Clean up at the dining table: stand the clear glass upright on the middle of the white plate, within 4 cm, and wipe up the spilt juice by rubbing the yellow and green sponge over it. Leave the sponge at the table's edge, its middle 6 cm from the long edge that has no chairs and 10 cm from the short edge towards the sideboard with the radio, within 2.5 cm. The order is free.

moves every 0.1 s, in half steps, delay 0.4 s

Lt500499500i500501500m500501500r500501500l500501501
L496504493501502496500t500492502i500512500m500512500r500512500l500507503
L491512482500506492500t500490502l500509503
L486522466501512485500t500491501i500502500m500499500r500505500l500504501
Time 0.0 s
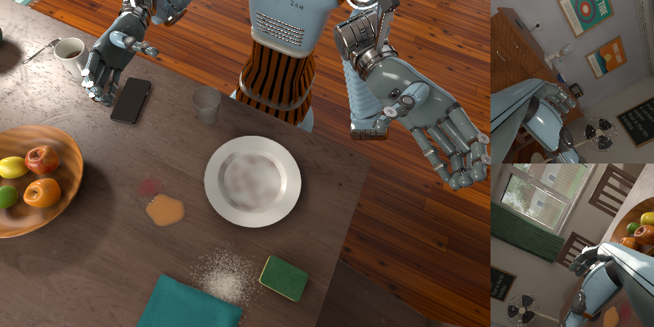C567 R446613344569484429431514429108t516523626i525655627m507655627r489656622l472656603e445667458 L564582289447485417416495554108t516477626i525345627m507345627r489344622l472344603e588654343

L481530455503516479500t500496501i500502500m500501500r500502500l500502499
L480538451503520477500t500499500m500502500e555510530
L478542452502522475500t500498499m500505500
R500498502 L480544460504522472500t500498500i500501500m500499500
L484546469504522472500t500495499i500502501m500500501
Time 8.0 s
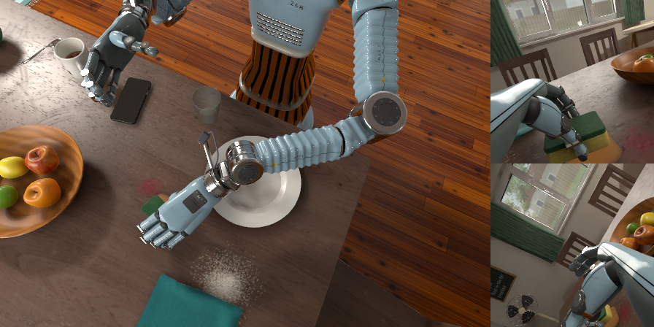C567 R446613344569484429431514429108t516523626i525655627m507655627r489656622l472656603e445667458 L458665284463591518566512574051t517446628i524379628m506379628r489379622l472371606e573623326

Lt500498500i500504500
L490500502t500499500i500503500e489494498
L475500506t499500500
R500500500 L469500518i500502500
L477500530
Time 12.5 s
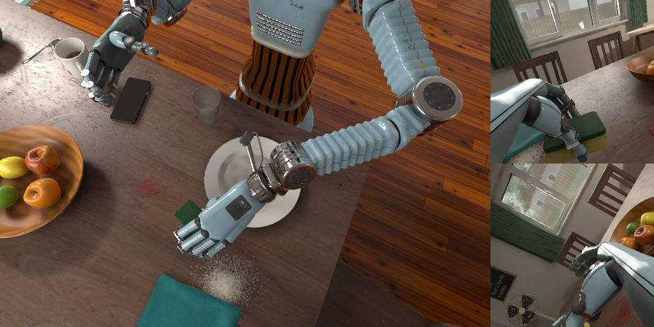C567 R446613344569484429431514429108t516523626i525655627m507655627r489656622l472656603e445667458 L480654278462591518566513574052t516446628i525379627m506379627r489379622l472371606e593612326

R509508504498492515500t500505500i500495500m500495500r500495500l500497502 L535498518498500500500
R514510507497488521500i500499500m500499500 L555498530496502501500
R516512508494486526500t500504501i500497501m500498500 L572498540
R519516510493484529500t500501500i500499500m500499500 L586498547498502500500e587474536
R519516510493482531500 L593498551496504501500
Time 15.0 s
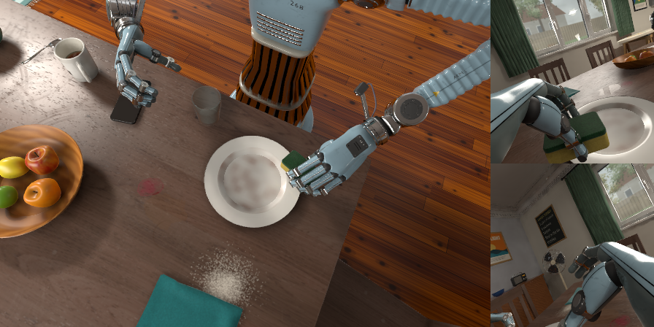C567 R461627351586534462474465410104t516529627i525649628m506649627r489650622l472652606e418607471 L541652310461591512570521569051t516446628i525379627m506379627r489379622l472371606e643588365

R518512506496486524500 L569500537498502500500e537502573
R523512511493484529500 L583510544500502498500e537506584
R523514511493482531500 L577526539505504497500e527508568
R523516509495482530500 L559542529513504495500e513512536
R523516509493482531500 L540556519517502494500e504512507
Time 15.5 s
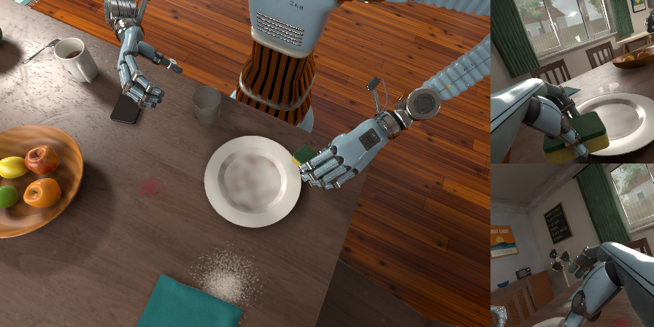C567 R463629351584541466482461410104t516529627i525649628m506649627r489650622l472652606e417605470 L550652315460591511570522568051t516446628i525379627m506379627r489379622l472371606e647588372

R525516510494482532500 L523556511515502494500e500514490
R525516510494482532500 L512546505511502495500t501499500e499516486
R525516510493482531500 L507530502t500499500i500501500e497510488
R523516511493482531500 Lt500501500i500499500e499500496
R523516511493482531500 Lt500503500i500497500m500497500r500497500l500497500
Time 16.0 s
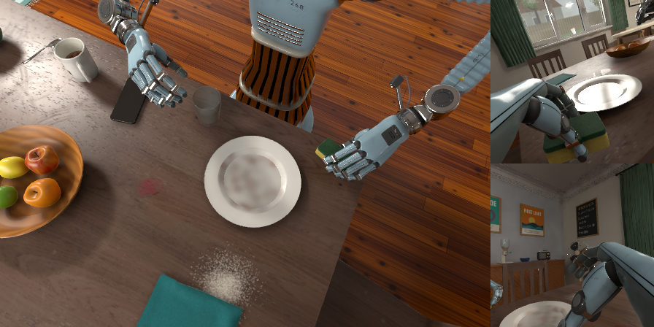C567 R469634354574563476511454412104t516529627i525649628m506649627r489650622l472652606e416601466 L566662323464591519572514568051t516446628i525379627m506379627r489379622l472371606e654591387

R525516510493484531500 Lt500505500i500496500m500495500r500495500l500495500
R525514510495484530500 Lt500512500i500487500m500487500r500485500l500488500
R523512511495484528500 Lt500520498i500483500m500483500r500481500l501488501
R518512508495488522500 Lt500514499m500486500r500485500l501494500
R514508507498490515500 Lt500506499l500496500
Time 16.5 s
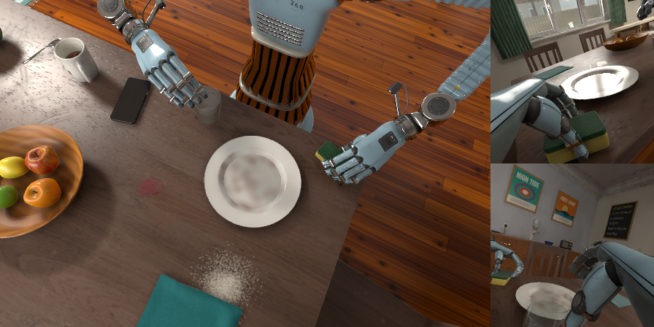C567 R475640357555581482539456419104t516529627i525649628m506649627r489650622l472652606e416598463 L568667324466591522573511568055t516448628i525377627m506377627r489378622l472369606e654593385

R507504504498494509500 Lt500499500
hold
hold
hold
R505516495 L498480500e499492504
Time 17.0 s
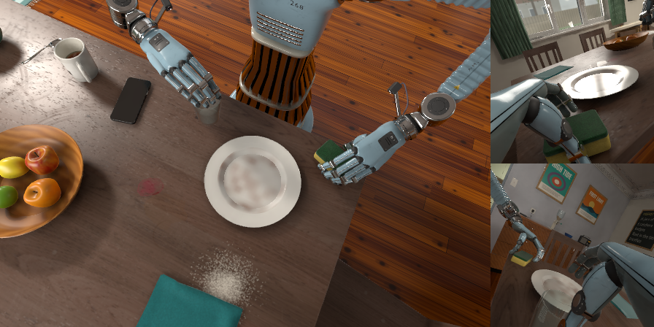C567 R479643360539591485557463427104t516529627i525649628m506649627r489650622l472652606e415595459 L568668324466591522573511568089t516465627i525359627m506359627r489358623l473356607e654593385

R508534490 L500458500e502486516
R505548488 L505438497496500501500e508492533
R504554491t500502501i500495500m500496500r500496500l500496501 L514424488491500504500e513508546
R505546495t500502502 L519424485485500508500e514528548
R503534497t500503501r500496500 L522432482482500509500e513544546
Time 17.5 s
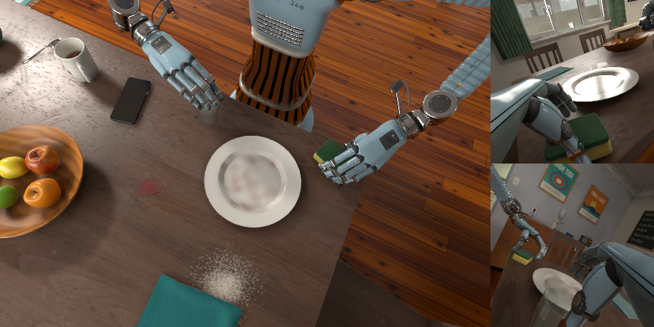C567 R480646359539591485557463427104t516529627i525649628m506649627r489650622l472652606e415596458 L568665324466591522573511568088t517463627i525359627m506359627r489358623l472355607e654592385

R502518500t500503500i500501500m500499500 L519448485485498508500e508544531
Rt500504501i500499500m500499500 L512466489491498506500
Rt500501499i500500499 L505484495
R500498500t500502501i500498500
Rt500499500i500501500
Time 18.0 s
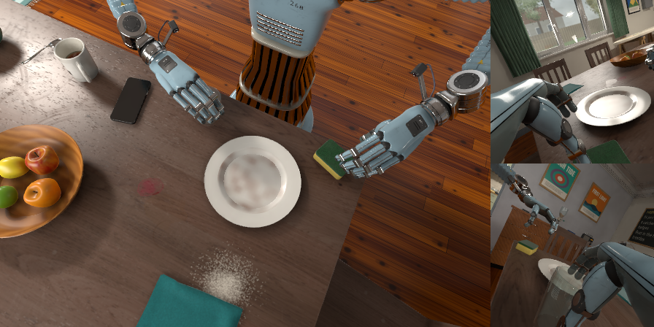C567 R481658357539591485557463427097t516531628i525645628m506645627r489646622l472648607e414605454 L572646319461591511571522566088t517463627i525359627m506359627r489358623l472355607e657596397

Rt500502499
Rt500504498i500494500m500494500r500494500l500495500
Rt500512499i500488500m500488500r500488500l500489500
Ri500488500m500488500r500488500l500489499
Rt500496499i500495500m500488500r500488500l500490499
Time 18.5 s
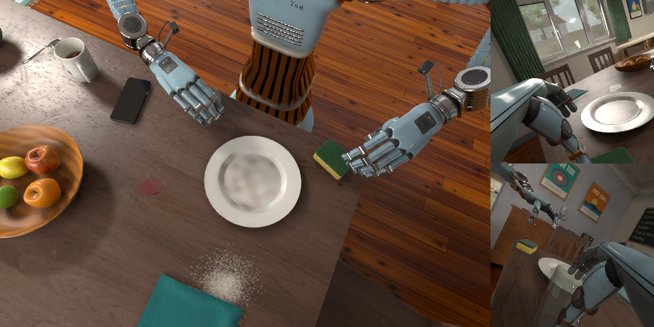C567 R481658357539591485557463427095t516533629i525645627m506645627r489645622l472648607e414606454 L573643318459591509571525566088t517463627i525359627m506359627r489358623l472355607e658599399

Rt500500499i500499500m500500501r500496500l500496499
Rt500504500i500497500
Rt500510502i500497501m500502500
Rt500508501i499494501m500498499
Ri499493501
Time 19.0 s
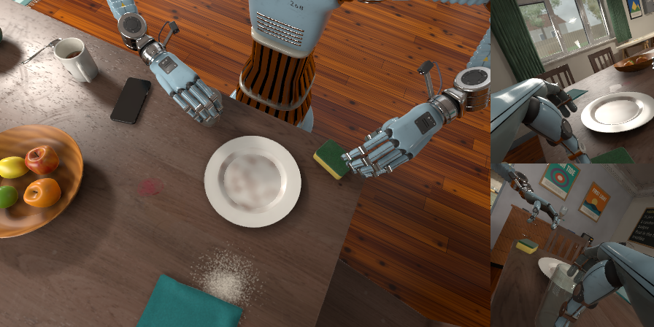C567 R481658357539591484557463427082t516537627i525637627m506633627r489630622l472634606e414606454 L573643318459591509571525566088t517463627i525359627m506359627r489358623l472355607e658599399

Ri499492501m500496500
Rm500497500
hold
hold
hold
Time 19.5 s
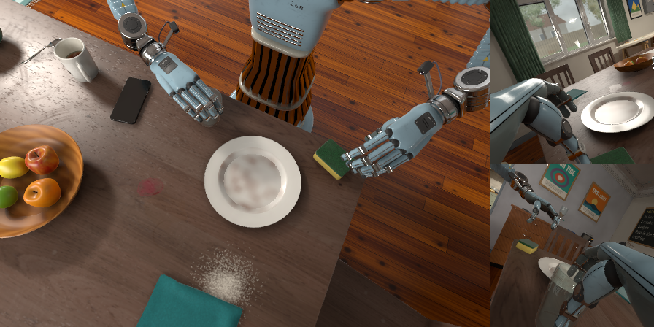C567 R481658357539591485557463427079t516541628i525638627m506635627r489631622l472634606e414606454 L573643318459591509571525566088t517463627i525359627m506359627r489358623l472355607e658599399

hold
hold
R500496500
hold
hold
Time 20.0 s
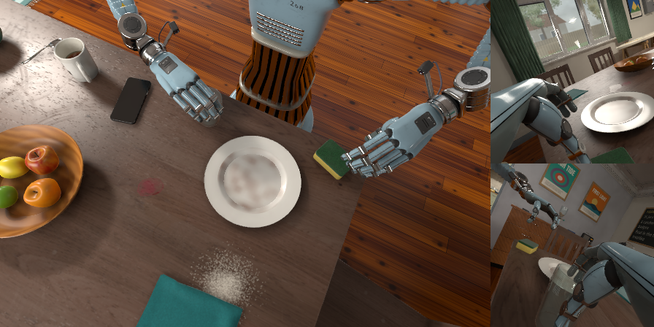C567 R481658357539591485557463427079t516541628i525638627m506635627r489631622l472634606e414606454 L573643318459591509571525566088t517463627i525359627m506359627r489358623l472355607e658599399

hold
R501480498500498500500
R506460490500496500500
R517446475500492500500
R529438458500490500500
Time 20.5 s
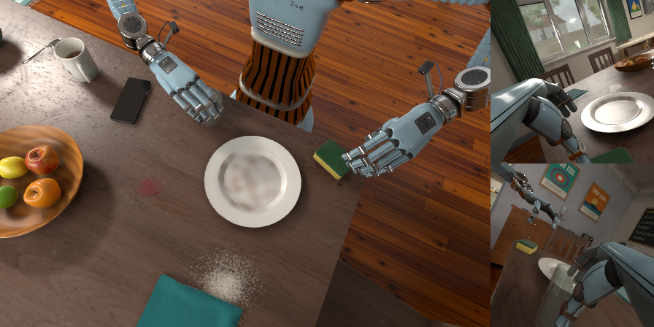C567 R481658357539591485557463427079t516541628i525638627m506635627r489631622l472634606e414605454 L573643318459591509571525566088t517463627i525359627m506359627r489358623l472355607e658599399

R541450439500490500500
R550468426500490500500
R552484419498490500500
R554494419498492500500 L500498500
R556498418498492500500
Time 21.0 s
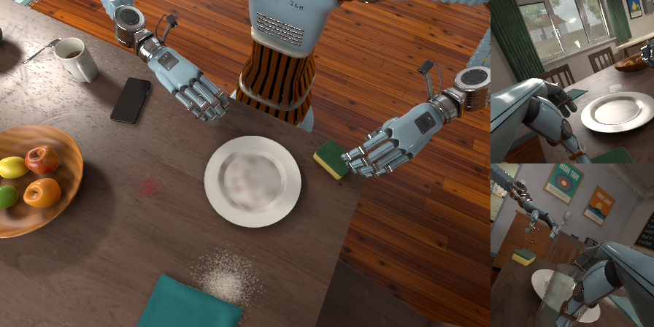C567 R486646349540591487562463430079t516541628i525638627m506635627r489631622l472634606e414600447 L573643318459591509571525566088t517463627i525359627m506359627r489358623l472355607e658599399

R556498416498492500500
R554500419498492499500
R551506424498492499500
R541520439498492500500
R530536454498494500500
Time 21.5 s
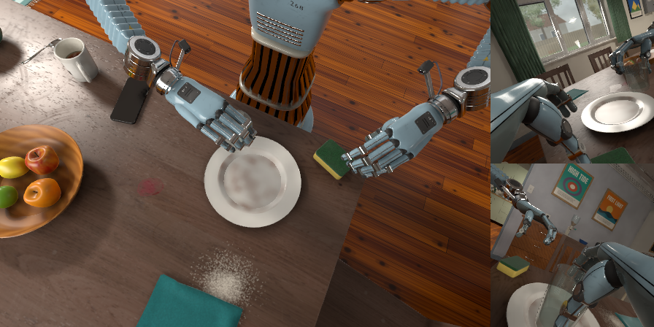C567 R501643327540591492569464437079t516541628i525638627m506635627r489631622l472634606e418602418 L573643318459591509571525566088t517463627i525359627m506359627r489358623l472355607e658599399

R516546473498496499500
R505546488498496499500
R501536498
R500522500
R500510500
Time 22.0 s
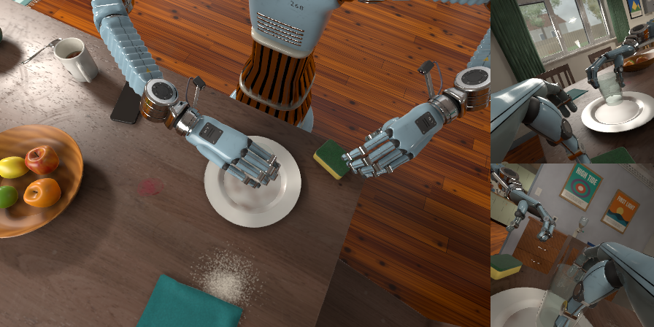C567 R512649310541591495574464443079t516541628i525638627m506635627r489631622l472634606e430608397 L573643318459591509571525566088t517463627i525359627m506359627r489358623l472355607e658599399

hold
hold
R499498502
hold
hold
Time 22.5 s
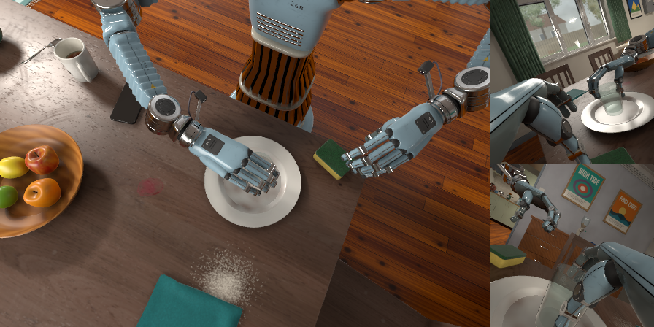C567 R512657309541591495574463444079t516541628i525638627m506635627r489631622l472634606e432615395 L573643318459591509571525566088t517463627i525359627m506359627r489358623l472355607e658599399

Rt500503501i500496501m500499500
Rt500499500i500500501m500499500
Rt500498500i500502500m500502500r500502500l500502500
Rt500496499i500504500m500505500r500505500l500505500
Rt500493500i500508499m500511500r500515500l500514500
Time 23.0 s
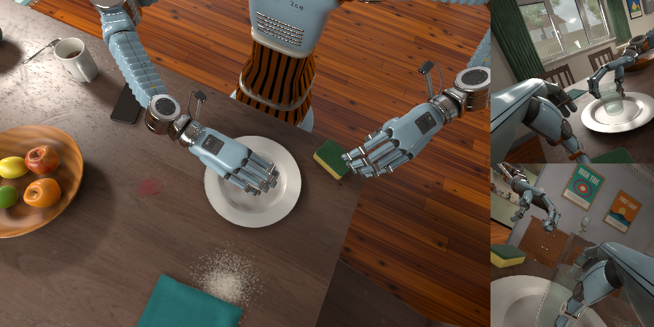C567 R512657309541591495574463444079t516541628i525638627m506635627r489631622l472634606e432615395 L573643318459591509571525566088t517463627i525359627m506359627r489358623l472355607e658599399

Rt500491501i500507500m500510500r500514500l500514500
Rt500494501i500503500m500506500l500509500
Rt500498500
R500490502t500497499i500504500m500505500r500506500l500507497
R499470502t501496498l500506497
